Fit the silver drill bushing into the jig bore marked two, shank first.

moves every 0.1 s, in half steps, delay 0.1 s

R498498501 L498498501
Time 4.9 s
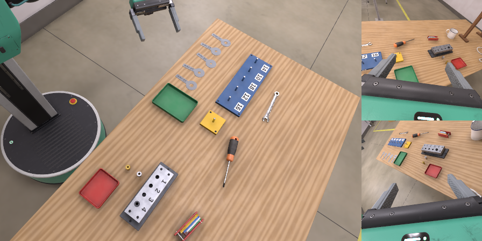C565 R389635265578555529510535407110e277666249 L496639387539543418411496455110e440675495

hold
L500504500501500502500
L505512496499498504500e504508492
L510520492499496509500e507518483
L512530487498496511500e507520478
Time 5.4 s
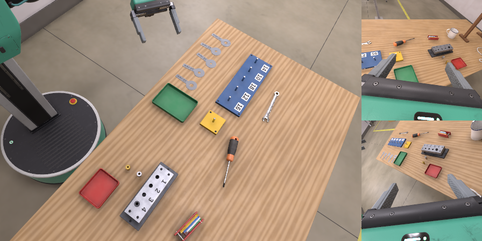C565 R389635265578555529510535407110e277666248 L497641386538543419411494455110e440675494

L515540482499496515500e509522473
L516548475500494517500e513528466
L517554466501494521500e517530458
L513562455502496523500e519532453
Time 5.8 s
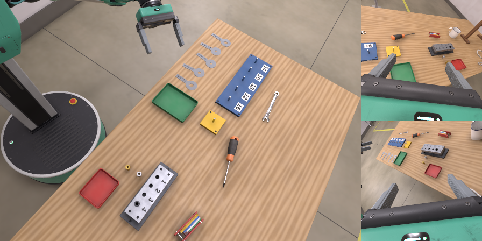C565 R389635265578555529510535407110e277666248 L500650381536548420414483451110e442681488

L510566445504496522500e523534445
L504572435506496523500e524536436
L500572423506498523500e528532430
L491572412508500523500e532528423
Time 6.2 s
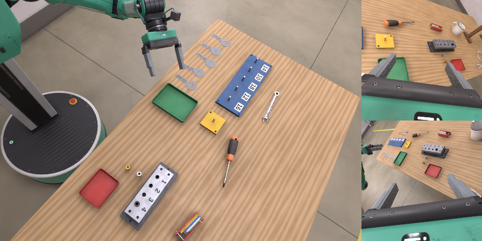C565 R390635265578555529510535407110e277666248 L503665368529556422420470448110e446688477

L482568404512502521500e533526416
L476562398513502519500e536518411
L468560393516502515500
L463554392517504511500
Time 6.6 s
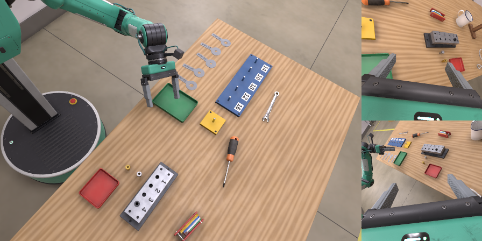C565 R390635265578555528509535407110e277666248 L499680347519566428424463446110e453694459

L457544394519504506500e536498404
L454538397520504503500e536488406
L455532404521504499500e535482409
L455526412519504495500e532480412
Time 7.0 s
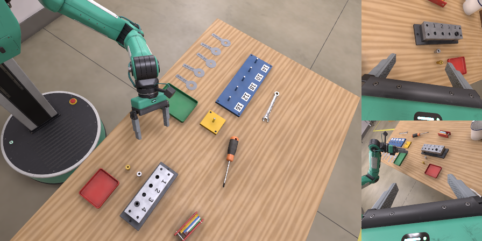C565 R389635264578555529510535407110e277666248 L490690324514577438424468443110e460693439

L458518419518502491500e529474415
L464512430517502488500e526470420
L470510441516502486500e523468428
L475506449516500486500e519470436
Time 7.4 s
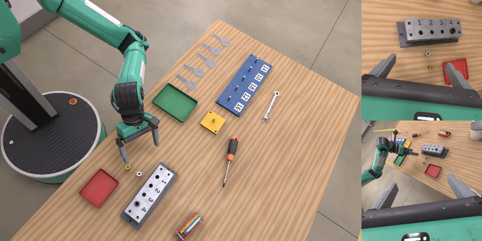C565 R389635264578555529510535407110e277666248 L482695307519584449421482441110e466688422

L481502458512500487500e516470443
L483500466510500488500e513474453
L487500477509500488500e510476462
L492498484505500490500e507482472
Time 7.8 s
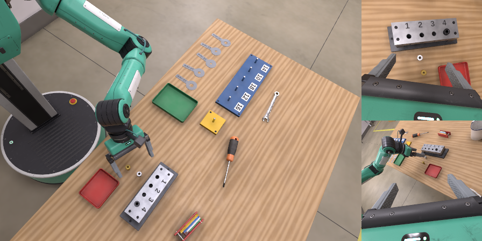C565 R389635264578555529510535407110e277666248 L478696298528586457421495440110e470682410

L496496489502500493500e504488482
L499498496501500497500
L498498501
hold
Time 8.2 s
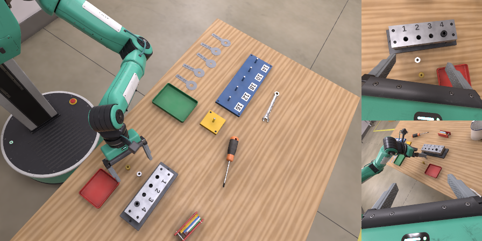C565 R389635264578555529510535407110e277666248 L477696296531586459420500439110e471679406

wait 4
L499496504
hold
hold
hold
L503506501500500500460
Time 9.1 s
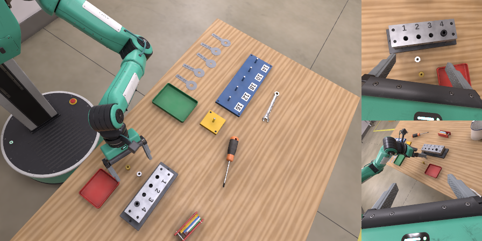C565 R389635264578555529510535407110e277666248 L477695296531586459420500440110e471679406

L508518499500500500460
L514540497500500500460
L517554494500500500460
L513556495500500500466
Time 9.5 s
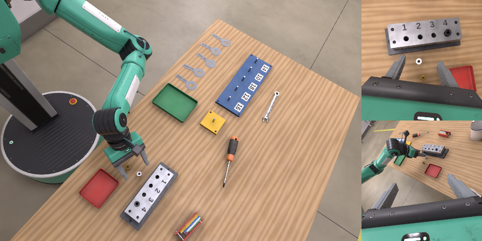C565 R389635264578555529510535407110e277666248 L479702296531586459420500440060e470680407

L506548500
L503536501
L501522502
L499512503
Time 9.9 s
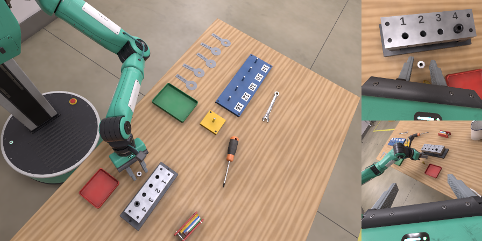C565 R389635264578555529510535407110e277666248 L481711295531586459420500440036e468684408

L499504503
hold
hold
L501498502499500498464
hold
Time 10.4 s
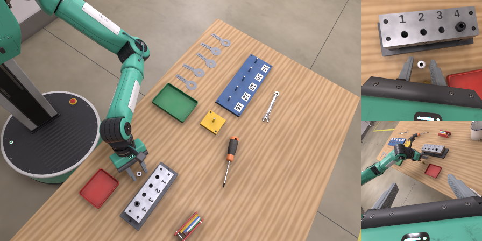C565 R389635264578555529510535407110e277666248 L481712295531586459420500440036e468684408

L499498503
hold
L499492503
L499482503
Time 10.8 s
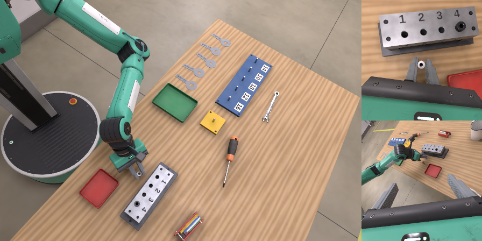C565 R389635264578555529510535407110e277666248 L481712295532586459420501440017e468684408

L500462500
L500440500
L509428490
L530430472
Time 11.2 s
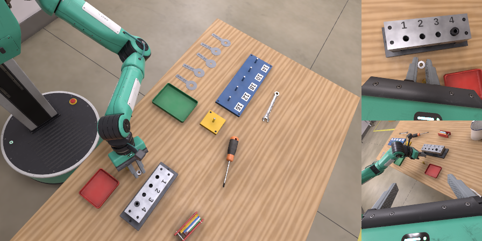C565 R389635264578555529510535407110e277666248 L481705295532586459420501440017e469682407

L544452457
L546482451
L536504464
L519514482
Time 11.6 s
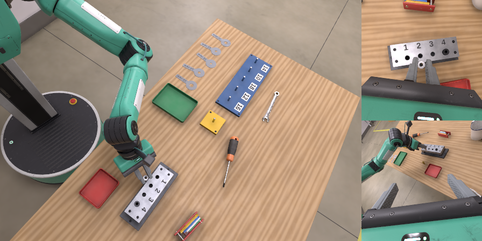C565 R389635264578555529510535407110e277666248 L489696286531586460420500440017e471675398

L507512495
L502506499
L501502502
hold
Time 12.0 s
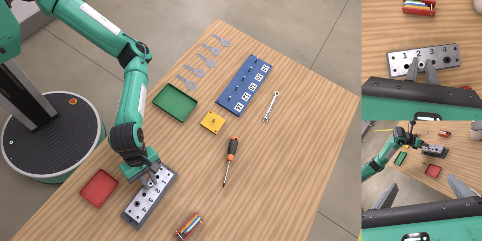C565 R389635264578555529510535407110e277666248 L492698284531586459420500440017e471675396

hold
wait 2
L501500502
L501506502
L498508501
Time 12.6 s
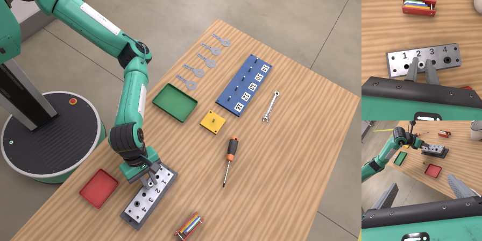C565 R389635264578555529510535407110e277666248 L492699284532586459420501439017e471675396

hold
L499500503
hold
hold
L499504503
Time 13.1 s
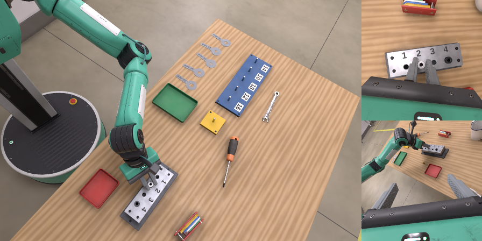C565 R389635264578555529510535407110e277666248 L492700283532586459420501439017e470676396

L499510503
L499514503
L499516503
L499516503
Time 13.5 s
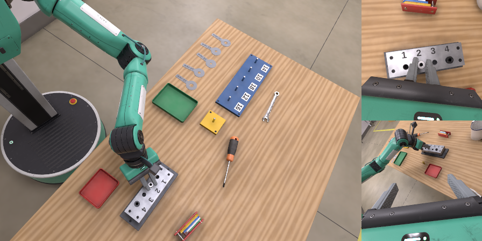C565 R389635264578555529510535407110e277666248 L492702284532586459420501439017e470677397

L501512502
hold
L499500503
hold
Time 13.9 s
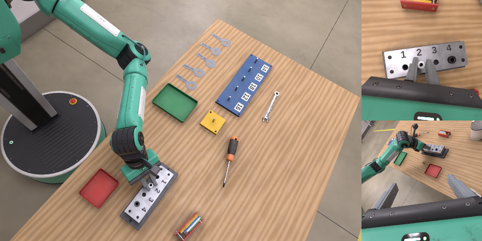C565 R389635264578555529510535407110e277666248 L492704284532586459420501439017e469677397

hold
L499500503501500502512
hold
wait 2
L501490502
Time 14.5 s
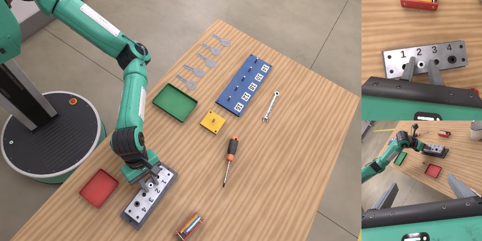C565 R389635264578555529510535407110e277666248 L492705284531586460420500439029e469678397

L501476502
L496454508499500498512
L490430514
L482414526500500500524
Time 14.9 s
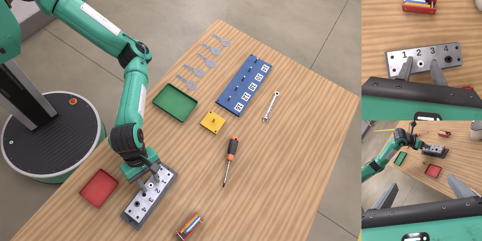C565 R389635264578555529510535407110e277666248 L491698284532586459420501439041e470676397

L474412535
L475430537500500500509
L482450526
L490474514
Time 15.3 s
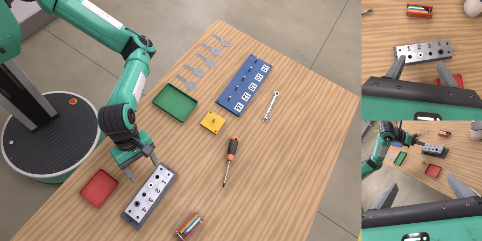C565 R389635264578555529510535407110e277666248 L486682291532585459420500440070e474671399

L496490508
hold
hold
hold
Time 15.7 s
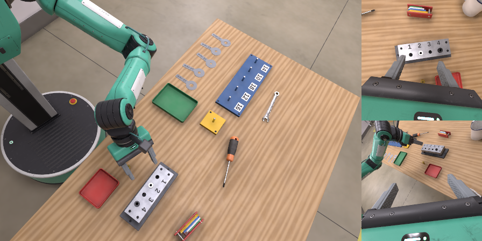C565 R389635264578555529510535407110e277666248 L486680292532586459420500439070e475669399

hold
hold
hold
hold
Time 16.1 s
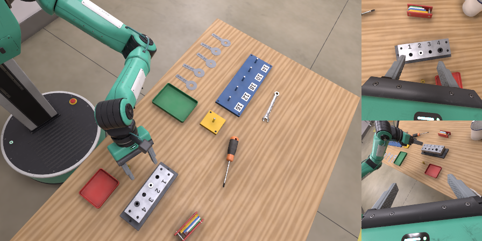C565 R389635264578555529510535407110e277666248 L486680292532586459420500439070e475669399

hold
hold
hold
hold
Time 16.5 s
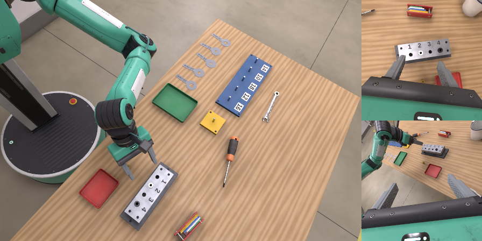C565 R389635264578555529510535407110e277666248 L486680292532586459420500439070e475669399

done
